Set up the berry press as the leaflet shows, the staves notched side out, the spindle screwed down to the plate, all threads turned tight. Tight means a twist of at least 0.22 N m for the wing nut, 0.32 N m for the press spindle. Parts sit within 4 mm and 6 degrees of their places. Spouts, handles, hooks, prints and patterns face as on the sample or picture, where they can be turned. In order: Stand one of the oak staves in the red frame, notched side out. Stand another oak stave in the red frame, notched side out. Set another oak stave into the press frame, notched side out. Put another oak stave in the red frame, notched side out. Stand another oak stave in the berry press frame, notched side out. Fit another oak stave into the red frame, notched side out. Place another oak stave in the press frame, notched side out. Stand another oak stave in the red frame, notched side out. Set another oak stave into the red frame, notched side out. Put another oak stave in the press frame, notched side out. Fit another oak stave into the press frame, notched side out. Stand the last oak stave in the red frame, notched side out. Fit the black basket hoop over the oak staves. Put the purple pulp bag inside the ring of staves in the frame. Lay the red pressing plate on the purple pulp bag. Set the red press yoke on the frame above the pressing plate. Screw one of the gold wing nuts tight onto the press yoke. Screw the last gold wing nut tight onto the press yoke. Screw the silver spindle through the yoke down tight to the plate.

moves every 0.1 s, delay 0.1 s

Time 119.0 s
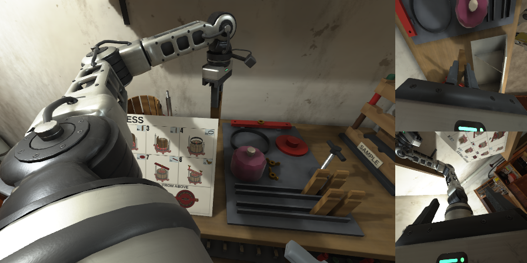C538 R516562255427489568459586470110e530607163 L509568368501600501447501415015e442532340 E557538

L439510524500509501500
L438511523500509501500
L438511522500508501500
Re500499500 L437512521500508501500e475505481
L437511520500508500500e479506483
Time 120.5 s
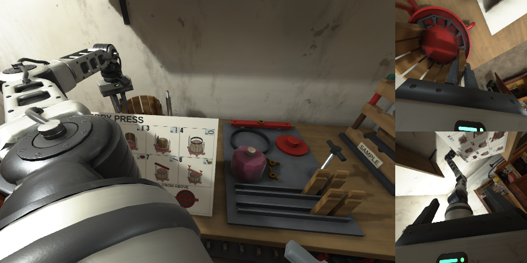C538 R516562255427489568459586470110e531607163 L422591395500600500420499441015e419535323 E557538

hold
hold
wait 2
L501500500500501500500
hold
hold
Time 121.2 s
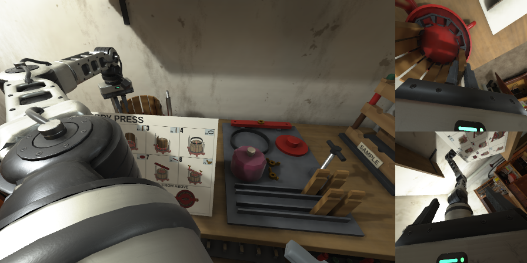C538 R516562255427489568459586470110e530607163 L423592396500600500419500441015e419535324 E557538

hold
L500501500
L499503500
L499506500
L500509500
L500510500
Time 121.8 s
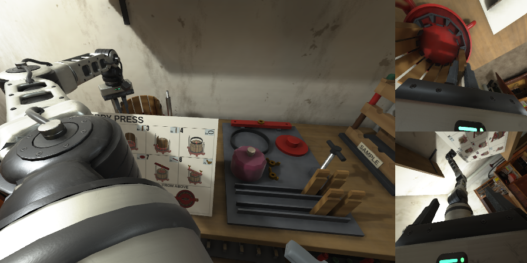C538 R516562255427489568459586470110e530607163 L423594396500600500419500441015e419535324 E557538

L500510500
L500510500
L500509500
L500506500
hold
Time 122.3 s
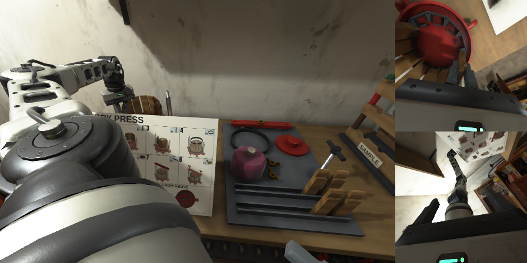C538 R516562255427489568459586470110e530607163 L422599396500600500419500441015e419535324 E557538

hold
hold
L500502500500500500521
hold
hold
hold
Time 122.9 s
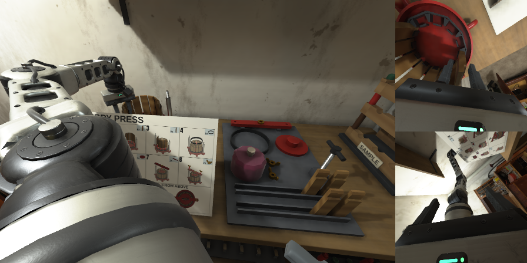C538 R516562255427489568459586470110e530606162 L422599396499600500419499441036e419535324 E557538

L500491499
L500476500e498500497
L502466500e499500500
L505464499500499500500
L516469497500497500500
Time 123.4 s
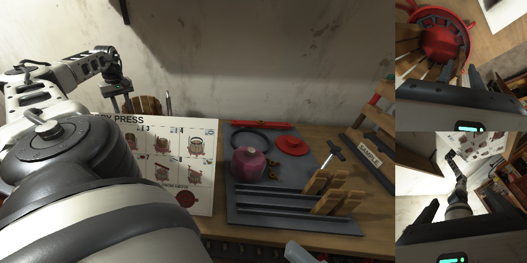C538 R516562255427489568459586470110e530606162 L424587395500600500419500441036e418535323 E557538

L533478494500495500500
L549488491500494500500
L559495489499493500500
L563499489499492500500
L564500489500492499500
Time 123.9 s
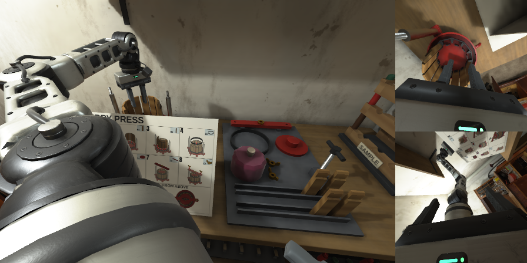C538 R516562255427489568459586470110e530606162 L449580391499600500427499432036e420534325 E557538

L563500488500492499500
L562500487500492499500
L562501486500491499500
L562501485500491500500
L562502484499492500500
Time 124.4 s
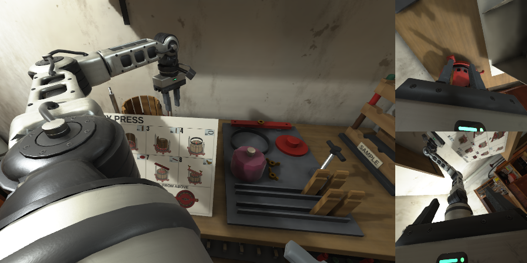C538 R516562255427489568459586470110e530606162 L483581383499600500438500421036e431533334 E557538

L561503482499492499500
L560503481500492499500
Re501500500 L560504480500492500500e537497516
L560505479500491500500
L559504477500491499500
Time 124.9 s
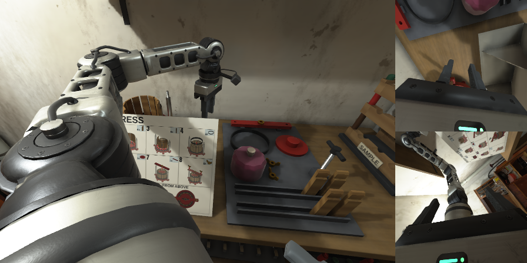C538 R516562255427489568459586470110e531606162 L516582373499600500451500413036e451532343 E557538

L557506473500492499500
L555505470500492500500
L553505467500492500500
L551506463500492499500
L549506460500492499500e542499498
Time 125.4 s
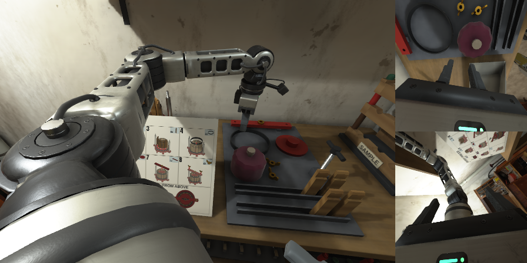C538 R516562255427489568459586470110e531606162 L545586355500600500465500407036e474533346 E557538

L547506458500492500500e544499496
L545505456500492500500e543501493
L542506453500493499500e542502490
L540506451500493499500e542502487
L539506451499493500500e544502483
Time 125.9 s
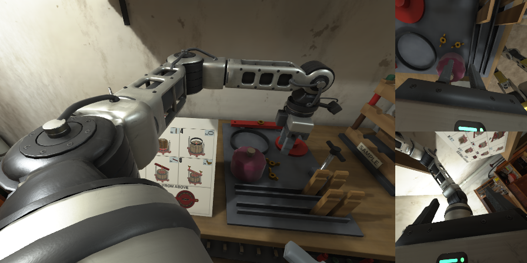C538 R516563255427489568459586470110e531606162 L569589331500600500478500402036e498533341 E557538

L539506451499493500500
L539506451500493500500
L534505456500494499500
L527504465500495499500
L517503478500496499500
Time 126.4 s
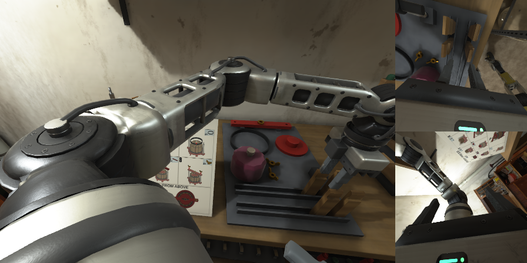C538 R516562255427489568459586470110e530606162 L588592307500600500490500401036e519535329 E557538

L508501491
L502500499500500500500
hold
L499500500
L499508500
L498523500500501500500
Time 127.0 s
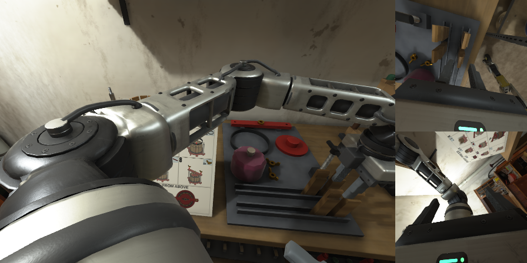C538 R516562255427489568459586470110e530606162 L590592304500600500491500400036e521536327 E557538

L498534500
L499537500
L500528500
L500513500
hold
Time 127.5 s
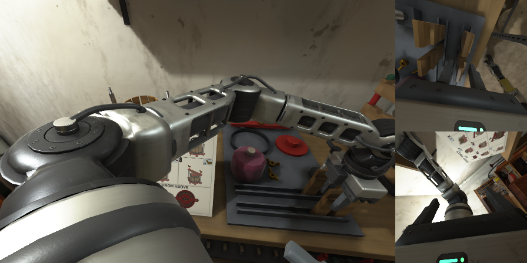C538 R516562255427489568459586470110e530606162 L589608304500600500490500400036e521543326 E557538

hold
hold
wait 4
L500500500500500500464
hold
hold
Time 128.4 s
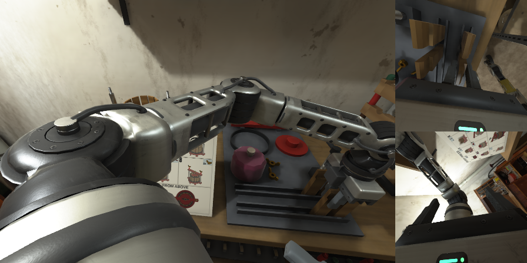C538 R516562255427489568459586470110e531606162 L589608304500600500490500400015e521543327 E557538

hold
L500492500
L499478500
L493467506
L482463515500501500500
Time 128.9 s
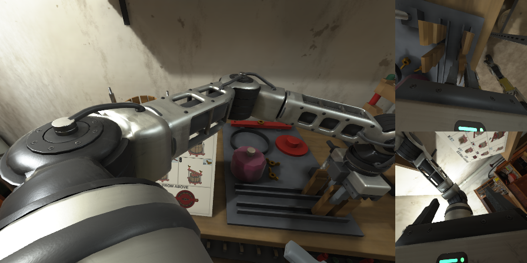C538 R516562255427489568459586470110e530606162 L588600305500600500490500400015e520539328 E557538

L470466525499502500500
L460471532499503501500
L455474536499503501500
L454476538500504501500
L453478538500504501500
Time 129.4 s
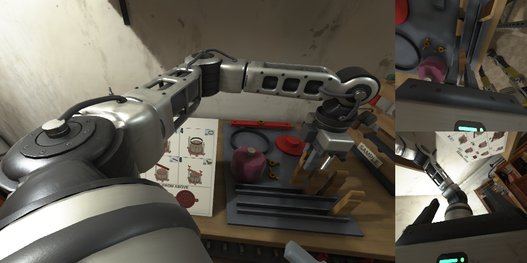C538 R516562255427489568459586470110e531606162 L568584322500600499485499401015e498532341 E557538

L452479538499503501500
L451482538499503501500e450492509
L451485538500503501500
L449489537500503501500
L448493537500504501500
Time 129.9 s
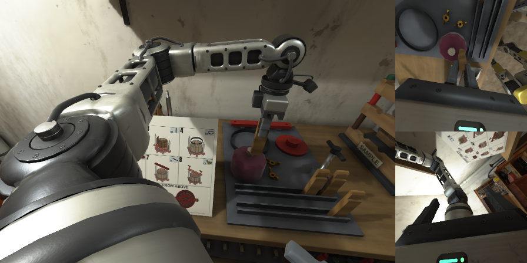C538 R516562255427489568459586470110e531606162 L541575343499600498479498402015e470529346 E557538

L447496537500504500500
L447500536501503500500
L446504534501503500500
L446506533501503500500
L445507531500503500500
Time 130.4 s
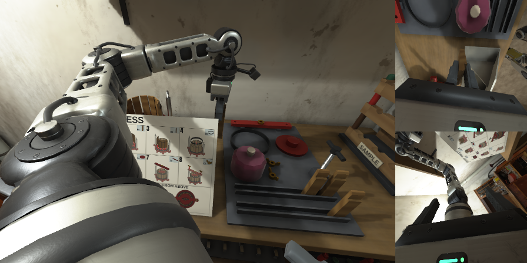C538 R516562255427489568459586470110e531606162 L512575362500600499473499404015e444532341 E557538

L443507529500504500500
L442507527501504500500
L441507525501503500500
L441506523501503500500e472504480
Re498500501 L440506521500503501500e476506481
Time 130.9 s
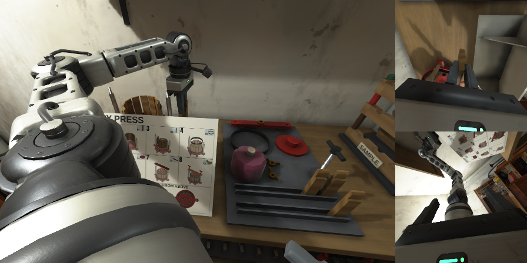C538 R516562255427489568459586470110e531607163 L480579376500600500467500406015e426533330 E557538

L439506518500503501500
L439506516500503500500
L438506515501503500500
L438506515501503501500
L441508514500503501500e492503490
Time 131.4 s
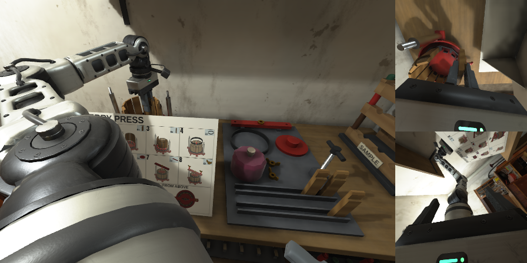C538 R516562255427489568459586470110e530606163 L447582385500600500462500407015e416535321 E557538

L448512512500503500500
L462517509
L480521505
L494518502
L499509500
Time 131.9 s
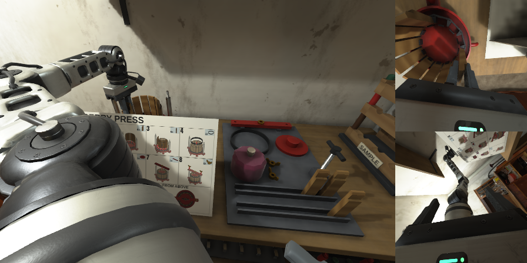C538 R516562255427489568459586470110e530606163 L430591389500600500460500408015e414536319 E557538

hold
hold
L501500500
L501503500
L501507500
L500510501
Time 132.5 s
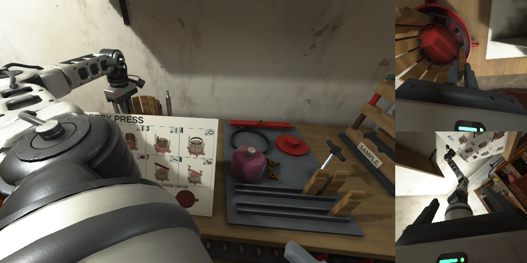C538 R516562255427489568459586470110e530606163 L430593389500600500460500408015e414536319 E557538

L500512501
L500512500500501500500
L500511500
L500508500
L500504500
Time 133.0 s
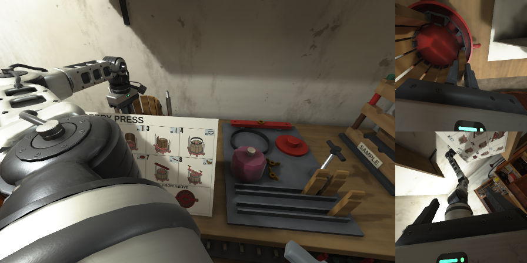C538 R516562255427489568459586470110e530606163 L430599390500600500459500409015e415536319 E557538

hold
hold
L500502500500500500521
hold
L500501500
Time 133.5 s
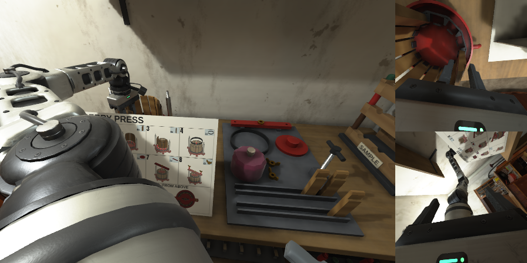C538 R516562255427489568459586470110e530606163 L430599390500600500459500409036e415536319 E557538

hold
L500491500e499502498
L500474500e499500500
L502464500e499498498
L505464499e501497502
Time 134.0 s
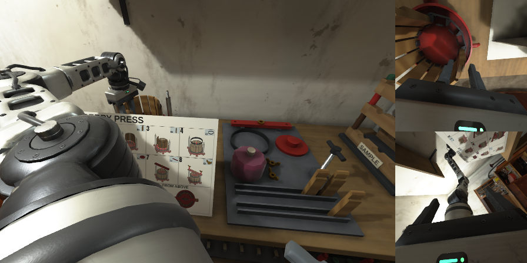C538 R516562255427489568459586470110e530607163 L430590390500600500459500409036e414536319 E557538

L519473496500499501500
L538486493500498501500
L553498490500497500500
L561506488500496499500
L564509487499496499500
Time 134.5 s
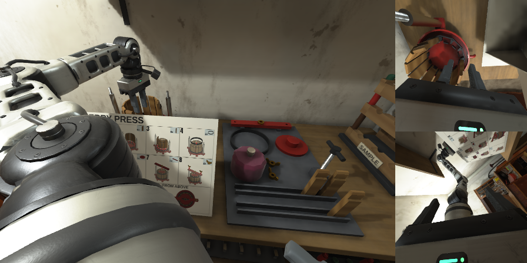C538 R516562255427489568459586470110e530607163 L452584385499600500463500407036e417535322 E557538

L564510487499496500500
L565509487500496500500
L565508487500496499500
L565507487500496499500
L565506488500496500500
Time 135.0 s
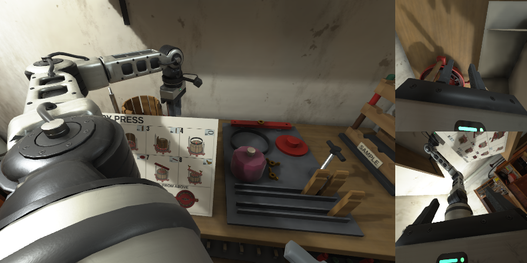C538 R516562255427489568459586470110e530606163 L487589378499600500470500405036e430534333 E557538

L565504488500496500500
L565503488500496499500
Re500500501 L565502486500496499500e547497518
L564502482500496499500e549495515
L563501478500496499500
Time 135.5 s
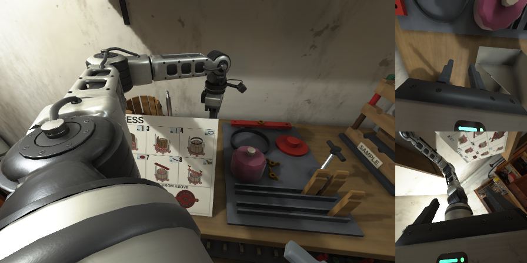C538 R516562255427489568459586470110e530607163 L522590370500600500477500403036e455533344 E557538

L560502473500496500500
L558502469500497500500
L557501466500497499500
L555501463500497499500
L553501461500497500500
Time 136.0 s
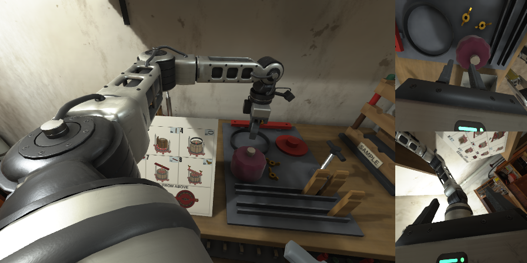C538 R516562255427489568459586470110e530607163 L553591353500600500483500401036e481533345 E557538

L552501459500497500500e549498489
L551501457500497499500e549498486
L550500456500497499500e548500481
L549501457500497500500e549500476
L544501462500498500500
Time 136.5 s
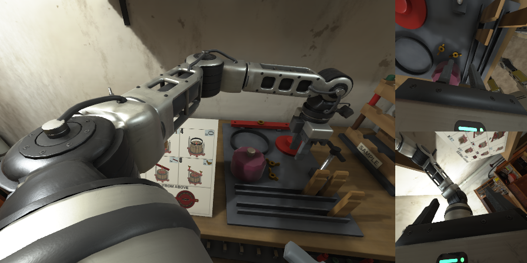C538 R516562255427489568459586470110e530607163 L581592330499600500489499401036e509532336 E557538

L535500469500498499500
L522500479
L510500491
hold
hold
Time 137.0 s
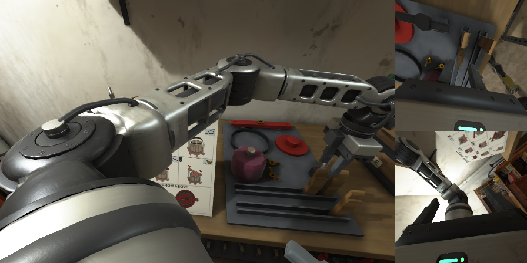C538 R516562255427489568459586470110e530607163 L591592320500600500491500400036e519533329 E557538

hold
L500516500
L500531501
L499538501
L499533501
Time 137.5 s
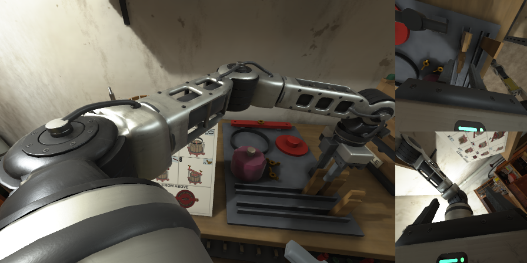C538 R516562255427489568459586470110e530607163 L591602320500600499491499400036e520538328 E557538

L499520500
hold
hold
L500500500
L500500500500500500464
hold
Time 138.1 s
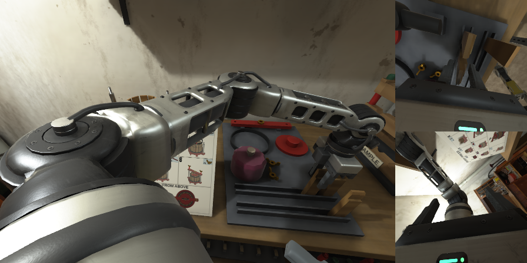C538 R516562255427489568459586470110e530607163 L591608320500600500491500400036e520540328 E557538

hold
hold
L500498500
L500485500
L499471502
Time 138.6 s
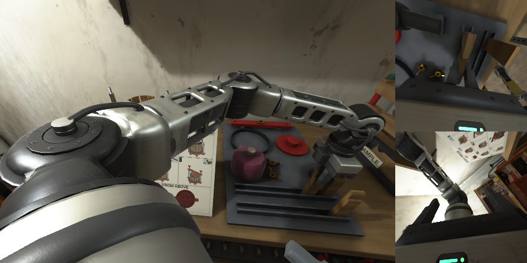C538 R516562255427489568459586470110e530607163 L591607320500600500491500400015e519539328 E557538

L490464512
L479465524501499500500
L469469535
L464473541500499500500
L460476543499498500500
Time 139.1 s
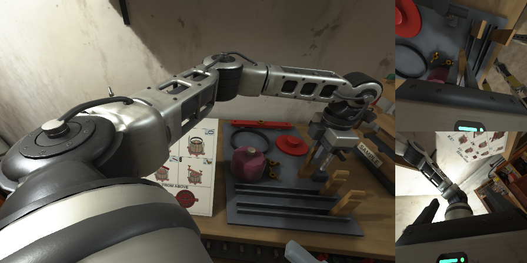C538 R516562255427489568459586470110e530607163 L581589332501600500492501400015e506531338 E557538

L458478543
L455481541500499499500
L452484538
L448488535500498500500
L444491530
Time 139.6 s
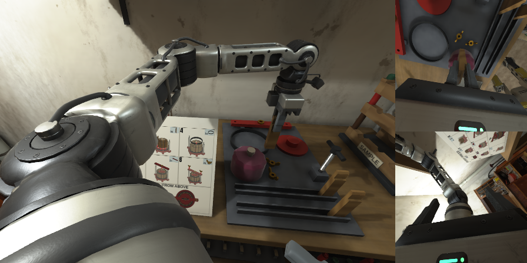C538 R516562255427489568459586470110e530607163 L557579354502600500494500400015e481528345 E557538

L442495526501499500500e448500502
L440498522501499500500e448500498
L439502519
L438504517500499501500
L438504516500498501500
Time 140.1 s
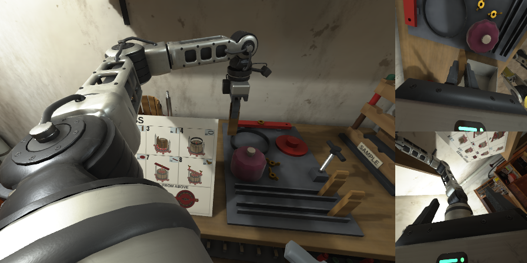C538 R516562255427489568459586470110e530607163 L525578367503600501497501400015e452530343 E557538

L438504515
L438504514500498501500
L438505515500498501500
L438505515500497501500
L438504515500497500500
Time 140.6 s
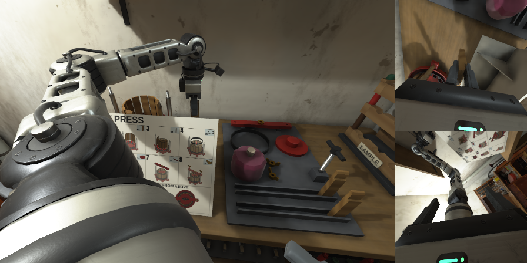C538 R516562255427489568459586470110e530607163 L491580375502600501500501400015e429534333 E557538

L438504515500497500500e473508477
L437505515499496501500
L438506515499496501500
L439506515500496501500
L444509514500497501500
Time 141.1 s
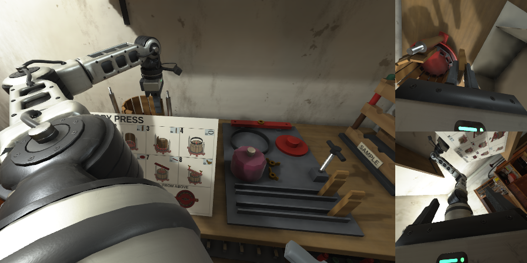C538 R516562255427489568459586470110e530607163 L454583384501600500508499400015e417536322 E557538

L453513511500497501500e493502492
L471519507e496503495
L488521503e499504499
L498514501
L500505500
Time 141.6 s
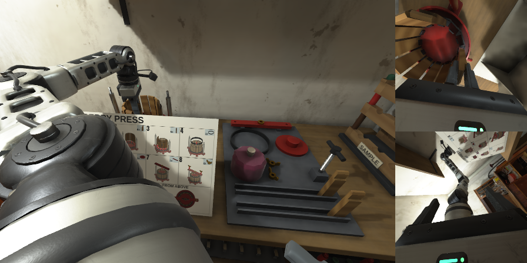C538 R516562255427489568459586470110e530607163 L440591388500600499510499401015e415538320 E557538

hold
hold
L500505500
L500510500
L500511500
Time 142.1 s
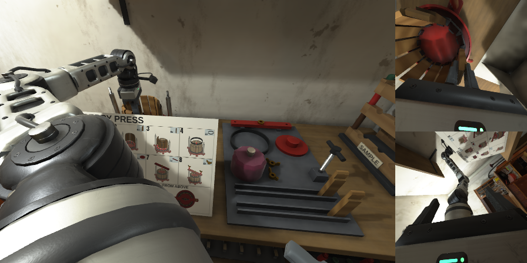C538 R516562255427489568459586470110e530607163 L440593388500600500510500401015e415538320 E557538

L500511500
L500511500
L500510500
L500507500
hold
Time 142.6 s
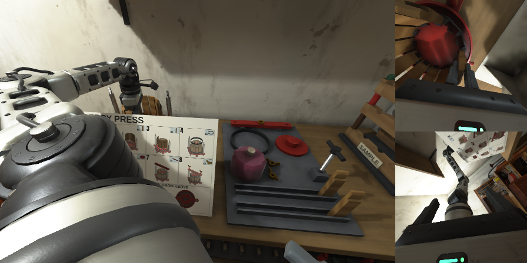C538 R516562255427489568459586470110e530606163 L440599388500600500510500401015e415538320 E557538

hold
hold
L500502500500500500521
hold
hold
L501500500
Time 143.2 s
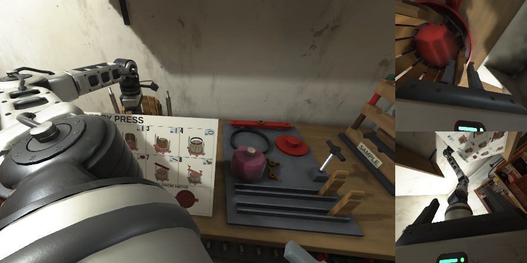C538 R516562255427489568459586470110e530607163 L440599388500600500510500401036e415538320 E557538

L501490500
L500475500
L501465500
L505464499e502501502
L518471496
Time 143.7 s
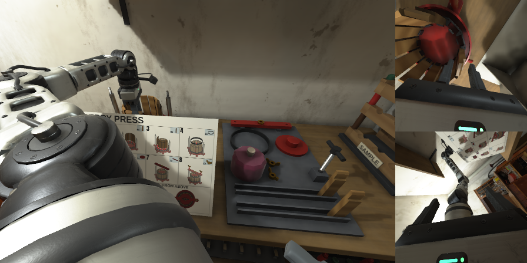C538 R516562255427489568459586470110e530606163 L440588388500600500510500401036e415537320 E557538

L536483492500501500500
L551493488
L559500486500502500500
L562504485500502500500
L563506485499502500500
